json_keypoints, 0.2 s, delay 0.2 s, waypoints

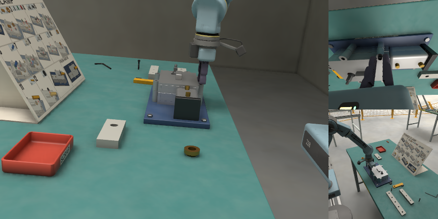R 488 -77 90, 0 -1 -100, -15 99 -1, 16. Base. Camera 571 902 317, 1 -95 -31, -100 -4 8
{"arm": {"points": [488.3, -76.5, 209.8, 490.9, -94.9, 89.9, 485.6, -59.8, 89.7]}, "base": [0.0, 0.0, 0.000]}

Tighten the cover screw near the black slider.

{"arm": {"points": [483.1, -81.8, 210.0, 498.4, -90.5, 90.0, 467.1, -73.5, 90.0]}, "base": [0.0, -0.2, 0.000]}
